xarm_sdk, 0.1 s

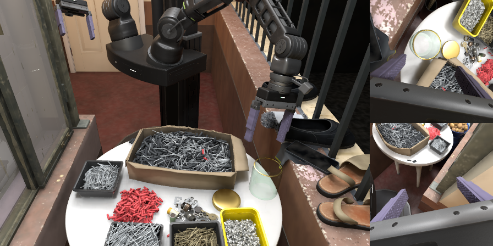R 354 -33 1049, 29 62 -73, 94 -4 33, 110. L 209 751 881, 32 7 -94, 87 -43 26, 110. Camera 870 1059 1397, -59 -58 -56, -70 71 1
right.set_servo_cartesian([354.0, -32.8, 1049.0, 155.6, -36.5, 102.5])
right.set_gripper_position(850)
left.set_servo_cartesian([208.9, 750.5, 881.1, 164.4, -11.6, 66.9])
left.set_gripper_position(850)

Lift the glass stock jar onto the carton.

right.set_servo_cartesian([354.0, -32.8, 1049.0, 155.6, -36.6, 102.5])
left.set_servo_cartesian([211.8, 761.2, 869.2, 170.7, -15.2, 60.0])
